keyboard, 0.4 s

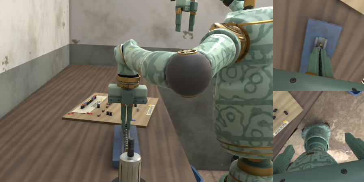R 212 34 1344, 0 100 0, 59 0 81, 110. L -18 311 856, -1 100 0, 100 1 5, 3. Camera 1205, 1 23 97, 100 -5 0

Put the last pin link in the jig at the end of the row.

L> z13
